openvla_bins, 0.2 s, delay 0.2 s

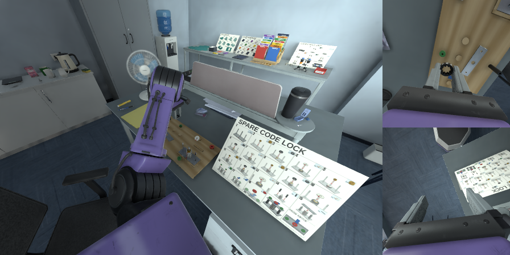R 433 117 117, 0 74 67, -56 -55 62, 94. L -94 -77 858, 1 74 68, -63 53 -57, 30. Base. Head 56 42. Camera 627, 0 -74 -67

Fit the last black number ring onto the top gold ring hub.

128 128 128 128 128 128 255 140 150 102 127 155 152 0 128 128 128 128 128
